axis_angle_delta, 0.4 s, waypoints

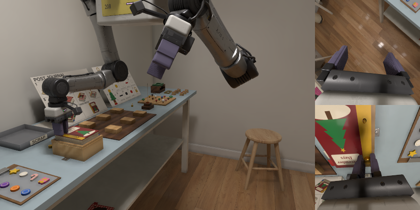R 308 -130 101, 0 0 -100, 93 37 0, 17. L 331 381 384, 55 -8 -83, -63 -70 -35, 94. Base. Camera 758 720 443, -75 -61 -26, -63 78 -1

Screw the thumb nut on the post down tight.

right position: 0.0 0.1 -0.1; rotation: 0.01 -0.01 -1.00 2.2; gripper: 3.2
left position: 0.0 0.0 0.0; rotation: -0.53 0.83 -0.15 0.1
base: 0.0 0.0 0.0
